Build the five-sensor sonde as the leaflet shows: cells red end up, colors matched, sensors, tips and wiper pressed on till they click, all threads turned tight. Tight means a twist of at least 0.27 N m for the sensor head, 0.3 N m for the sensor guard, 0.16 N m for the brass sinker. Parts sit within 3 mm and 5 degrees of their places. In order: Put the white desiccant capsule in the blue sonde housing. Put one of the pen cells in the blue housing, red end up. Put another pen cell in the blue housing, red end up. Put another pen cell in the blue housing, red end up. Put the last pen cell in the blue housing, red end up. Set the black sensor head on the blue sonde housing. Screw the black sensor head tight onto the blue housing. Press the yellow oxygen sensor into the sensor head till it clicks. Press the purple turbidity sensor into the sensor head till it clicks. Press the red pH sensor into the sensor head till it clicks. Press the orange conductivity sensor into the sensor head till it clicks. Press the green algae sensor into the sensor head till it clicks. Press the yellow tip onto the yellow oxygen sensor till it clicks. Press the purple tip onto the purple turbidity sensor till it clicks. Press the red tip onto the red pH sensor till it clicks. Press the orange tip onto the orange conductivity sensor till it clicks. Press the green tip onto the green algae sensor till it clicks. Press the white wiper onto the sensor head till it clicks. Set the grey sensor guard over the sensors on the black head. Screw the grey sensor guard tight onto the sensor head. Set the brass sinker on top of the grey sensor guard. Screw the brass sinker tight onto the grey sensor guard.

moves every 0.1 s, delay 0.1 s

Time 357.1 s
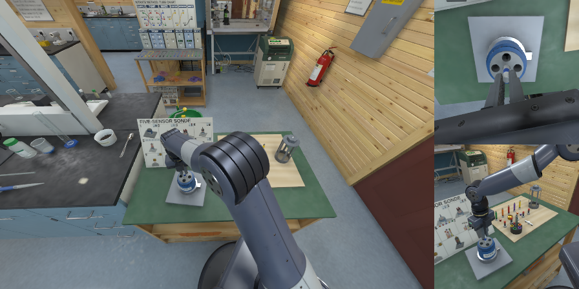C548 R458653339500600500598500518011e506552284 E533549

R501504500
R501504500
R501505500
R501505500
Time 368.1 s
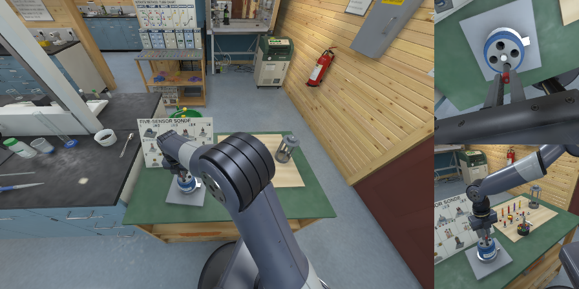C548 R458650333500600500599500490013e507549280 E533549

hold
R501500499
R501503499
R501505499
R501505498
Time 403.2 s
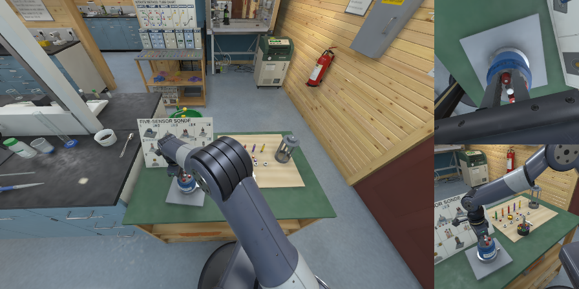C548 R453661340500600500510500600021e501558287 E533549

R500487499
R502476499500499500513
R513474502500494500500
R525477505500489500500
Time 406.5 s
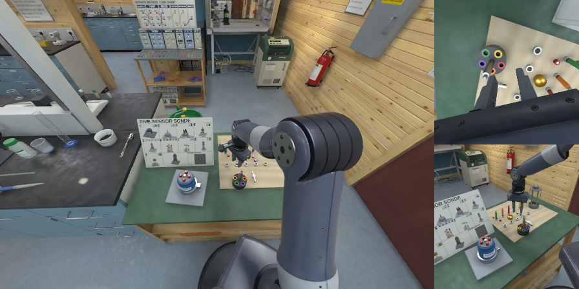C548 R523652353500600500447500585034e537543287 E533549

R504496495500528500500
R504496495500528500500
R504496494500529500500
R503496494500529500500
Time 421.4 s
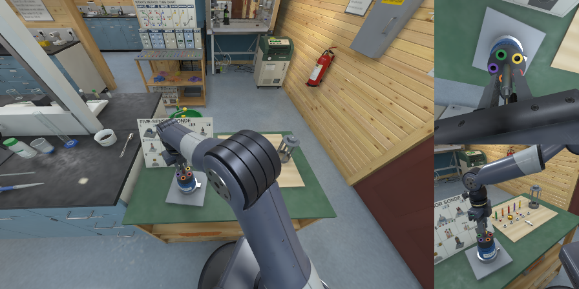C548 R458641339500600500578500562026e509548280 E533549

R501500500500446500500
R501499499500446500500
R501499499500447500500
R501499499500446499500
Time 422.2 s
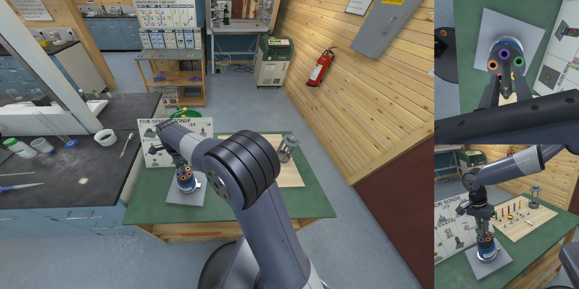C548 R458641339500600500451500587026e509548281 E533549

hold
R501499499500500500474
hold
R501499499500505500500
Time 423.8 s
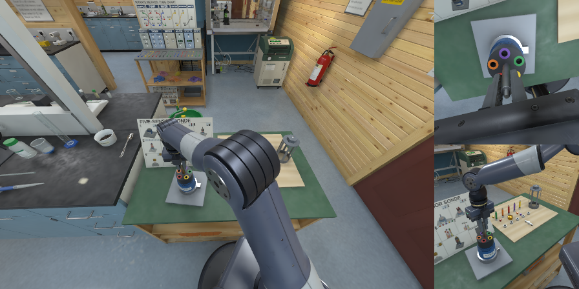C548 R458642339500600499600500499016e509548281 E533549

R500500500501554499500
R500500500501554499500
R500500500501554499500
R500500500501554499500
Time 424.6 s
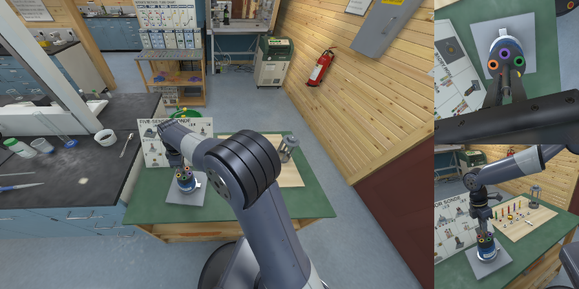C548 R458642339499600500492500400016e509548281 E533549

R500500500500531499500
R500500500500511499500
hold
hold
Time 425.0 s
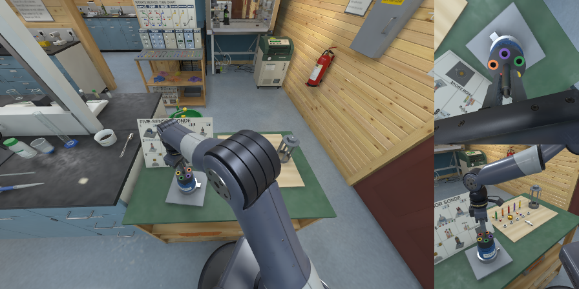C548 R458642339500600500455500410016e509548281 E533549

R501499500500500500500
hold
hold
hold
R501499499500500500500
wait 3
R501499500500500500510
R501499500500499500500
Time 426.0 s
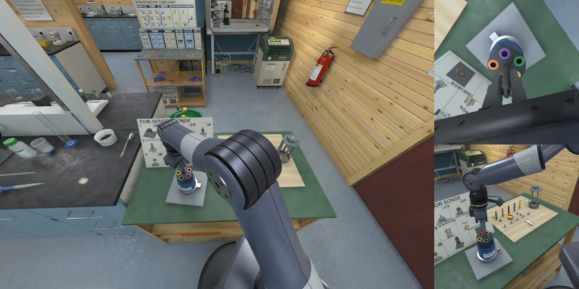C548 R458642339500600500455500411016e509548280 E533549

R500500500500494499500
R500500499500476499500
R500500499500457500500
R501499500500448500500
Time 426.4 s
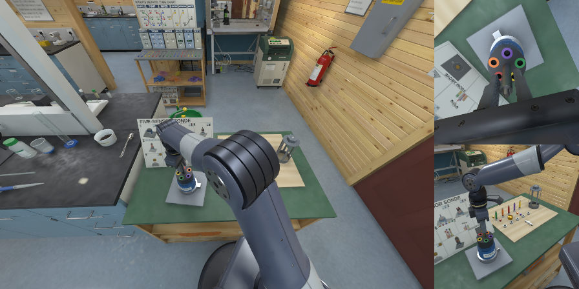C548 R458642339500600500479500402026e509548281 E533549

R501499500500446500500
R501499499499446500500
R501499499499447500500
R501500500500446500500
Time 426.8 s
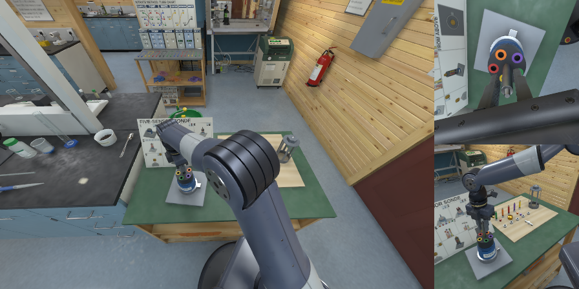C548 R458642339501600500556500417026e509548281 E533549

R501500500500446500500
R501499499500446500500
R501499499499447500500
R501499499499446500500
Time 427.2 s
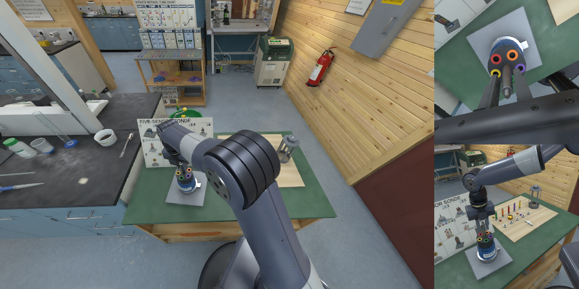C548 R458642339500600500599500485026e509548281 E533549

R501499499500446500500
R501499499500446500500
R500500499500446500500
R500500500499447500500
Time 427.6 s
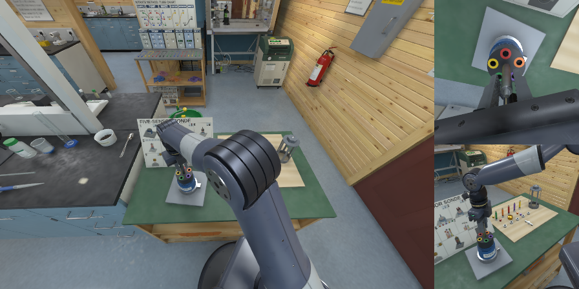C548 R458642339500600500578500563026e509548281 E533549

R501499499499447500500
R501499499500447500500
R501499500500447500500
R501499500500446500500
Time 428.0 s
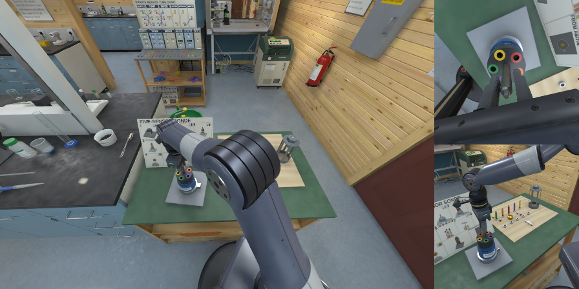C548 R458642339500600500508500600026e509548281 E533549

R501500499500450500500
R501499499500469500500
R501499499500489500500
hold
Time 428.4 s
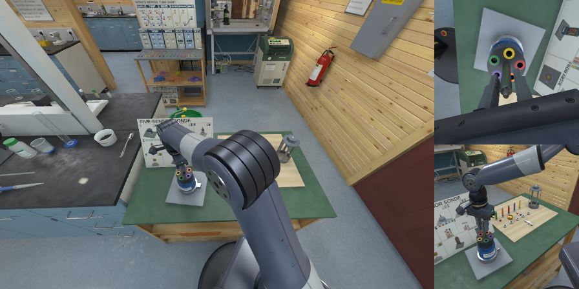C548 R458642339500600500452500587026e509548281 E533549

hold
R500499500500501500474
R500499500500505500500
R501500499500523500500
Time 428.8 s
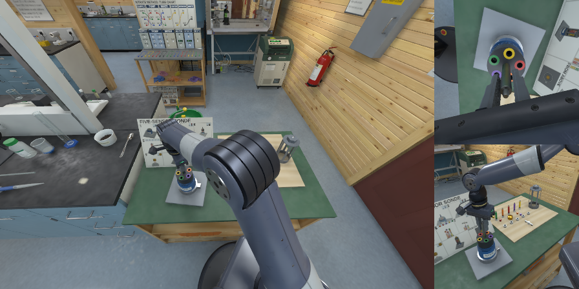C548 R458642339500600500452501588018e509548281 E533549

R500500500501542500500
R500500500501551500500
R500500500501551500500
R500500500501551500500
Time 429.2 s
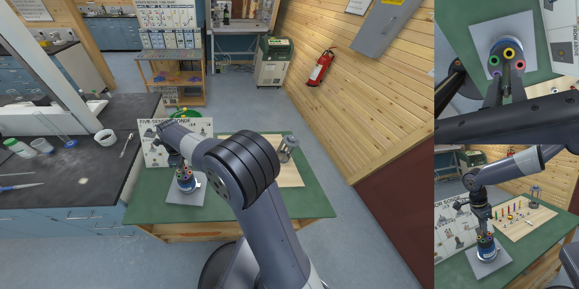C548 R458642339500600500512500599016e509548281 E533549

R500500500501552500500
R500500500501552500500
R500500500501553500500
R500500500501553500500
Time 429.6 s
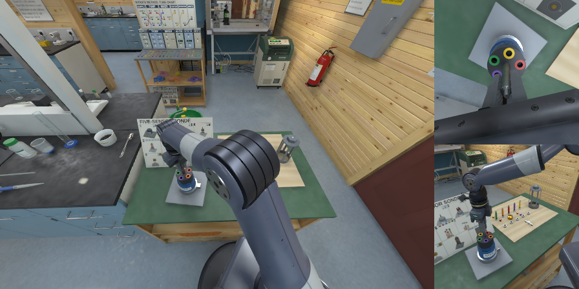C548 R458642339500600499579500561016e509548281 E533549

R500500500501552500500
R501500500501551500500
R501500500501552500500
R501500500501551499500
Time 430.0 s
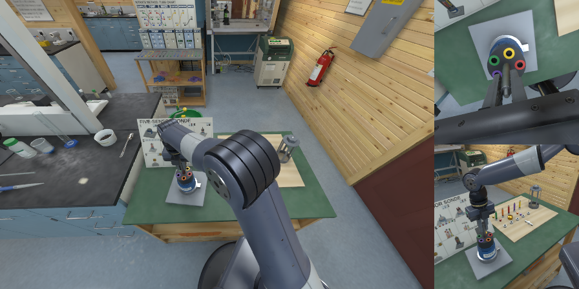C548 R458642339500600499599500487016e509548281 E533549

R501500500501549499500
R501500500501530499500
hold
hold
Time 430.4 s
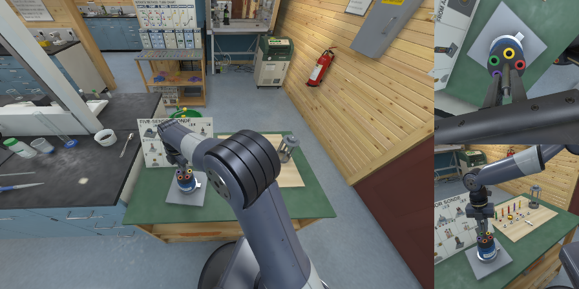C548 R458642339499600499577500436016e509548281 E533549

R501500500501500499500
hold
R501500500501500499540
R501500500501500499540
R501500500500500499540
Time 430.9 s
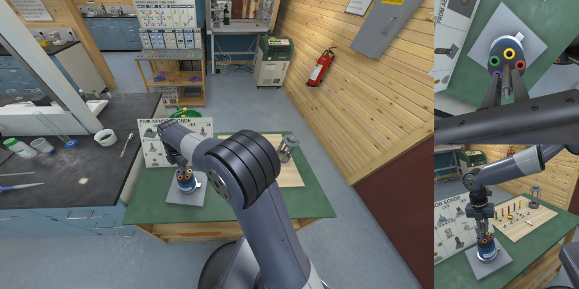C548 R458642339500600500577500436024e509548281 E533549

R501499499500500500540
R501499499500500500540
R501499499500500500540
R500500500500500500539
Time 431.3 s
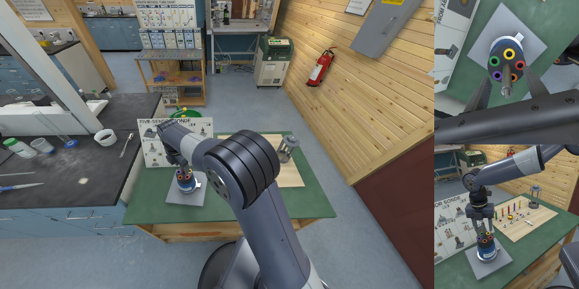C548 R458642339500600500577500436060e509548281 E533549

hold
R501499499
hold
hold
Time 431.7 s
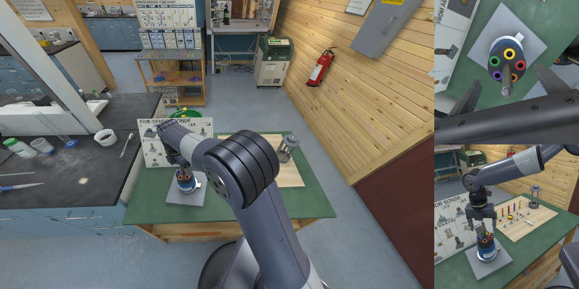C548 R458642339500600500577500436095e509548281 E533549

hold
R501500500500500501500
R501503500495500505500
R502505500490500508500
R502507501488500510500
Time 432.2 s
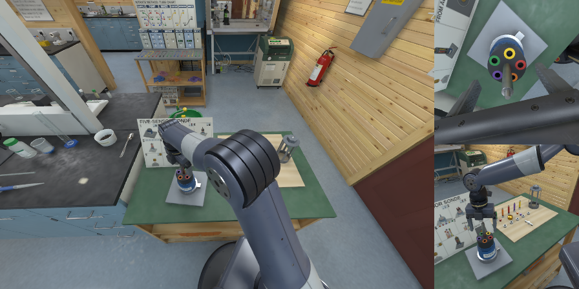C548 R458643339497600497577500436095e509549282 E533549

R501507500488500511500
R502507500488500511500
R502507500488500510500
R501510500491500507500
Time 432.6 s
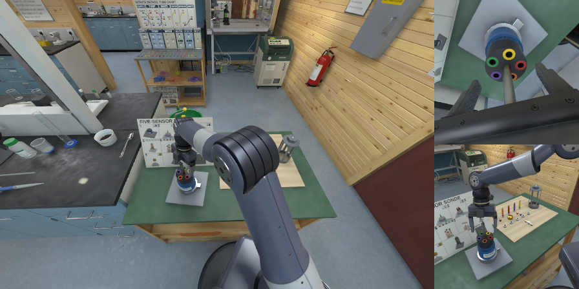C548 R459646339482596478577500436095e512553289 E533549

R501512499495500504500
R501508499
hold
hold
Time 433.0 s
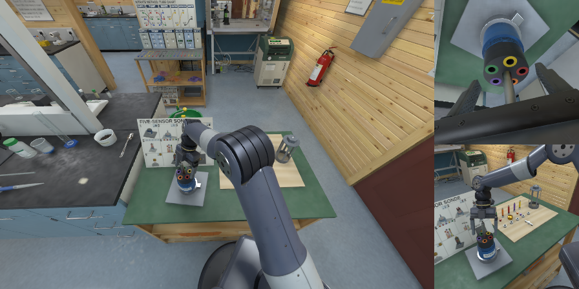C548 R459650339475592470577500436095e513557294 E533549

hold
hold
hold
R500499499
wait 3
R501504499
R501509499
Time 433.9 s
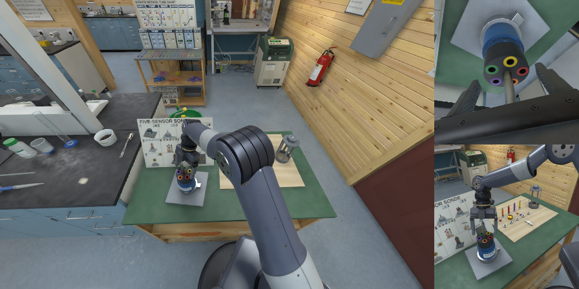C548 R459651340475592470577500436095e513557294 E533549

R501511499
R501511499
hold
R501501499
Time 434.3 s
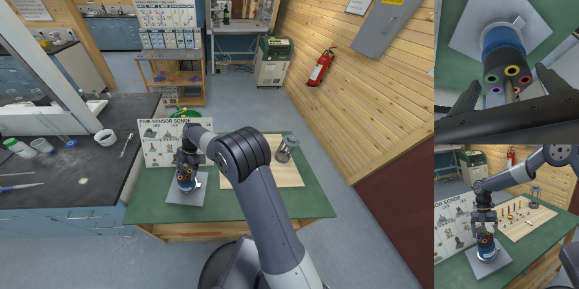C548 R459656339475592470577500436095e512559295 E533549

R501499499500500500460
R501499499500500500460
R501500499500500500460
R500500499500500500460
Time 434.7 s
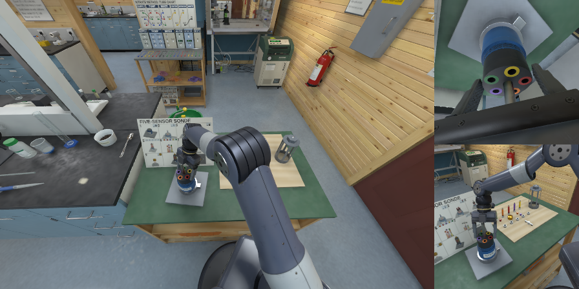C548 R459656339475592470577500436080e512559295 E533549

R501499499500500500490
R501499499500500500490
R501499499500500500490
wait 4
R501499498500506500500
R501499498500512500500
R501499498500514500500
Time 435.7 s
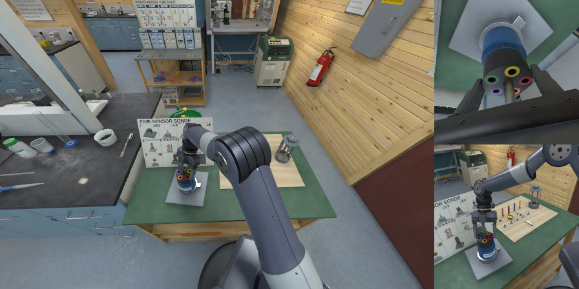C548 R459656339474592471574500433079e512558294 E533549

R501499498500514500500
R501499498500515500500
R501499498500515500500
R501499498500514500500
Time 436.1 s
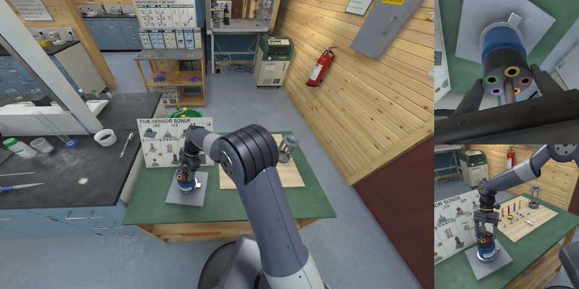C548 R459656339468592477558500418079e514555292 E533549

R501499498500514500500
R501499498500514500500
R501499498500513500500
R501499498500509500500
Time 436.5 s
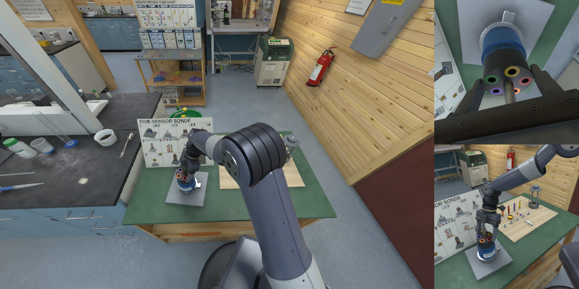C548 R459656339464592484539500408079e516552290 E533549

hold
hold
R501499498500506500500
R501499498500511500500
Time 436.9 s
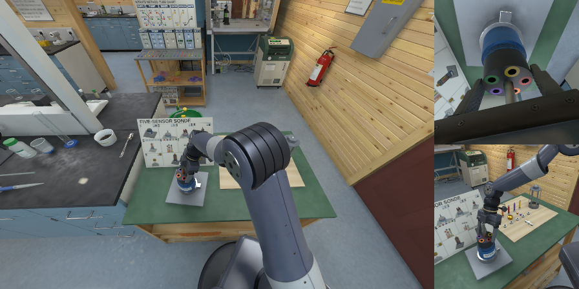C548 R459656339463592487532500405079e516551289 E533549

R501499498500513500500
R501499498500513500500
hold
R501499499500503500500
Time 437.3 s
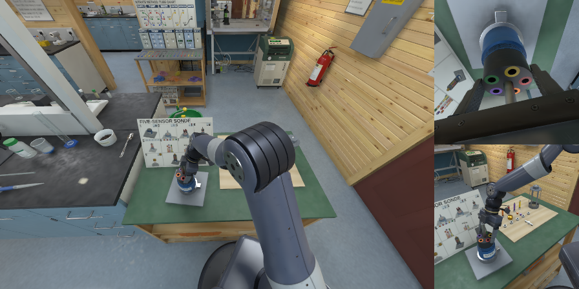C548 R459656339461592494515500401079e517549287 E533549

hold
hold
R501499499500502500516
hold
hold
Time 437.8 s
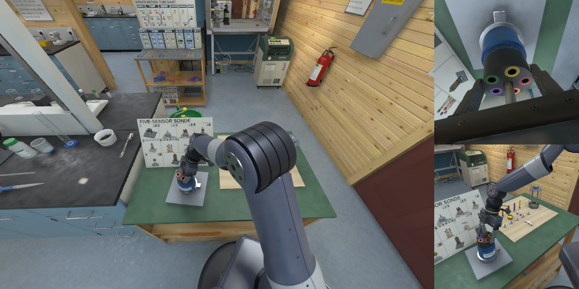C548 R459656339461592494514499401080e517548286 E533549

hold
R500499499
hold
hold
hold
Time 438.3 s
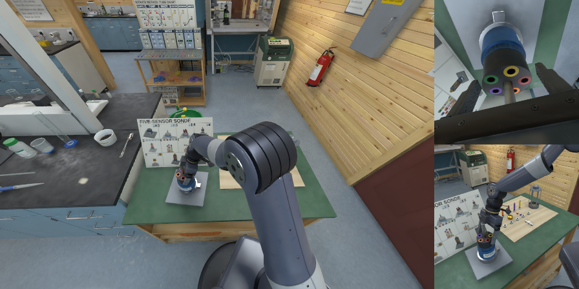C548 R459656339461592495512499401095e517548286 E533549

R501487500
R501475500
R501469499
R500467499
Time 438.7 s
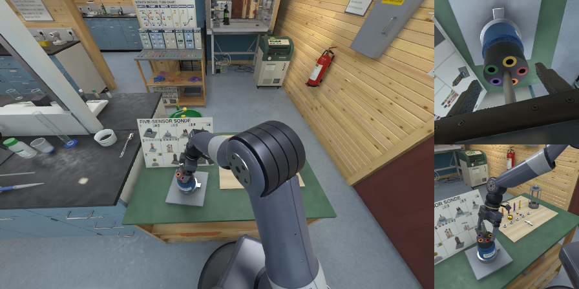C548 R459649339461592495512499401095e518546284 E533549

R500467499
R501467499
R502466500
R506469502501500499460
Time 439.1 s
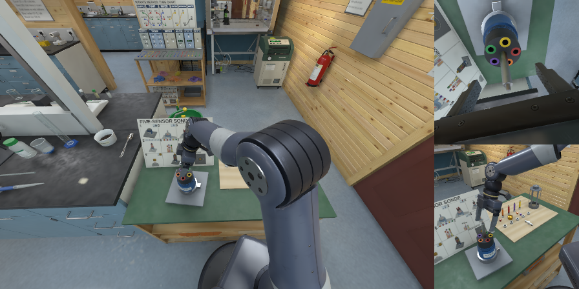C548 R459634339461592495512500401095e521541279 E533549

R522482506501500498460
R539494511500501497460
R548505513500501496460
R551510514501501495460
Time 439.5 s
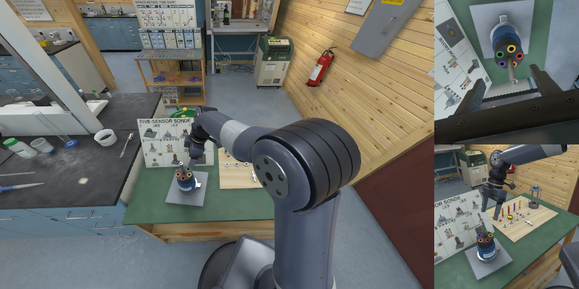C548 R471628343464593496511500401073e526538276 E533549

R551513513500501495462
R551513514500501495500
R552514515501501495500
R552513515501501495500
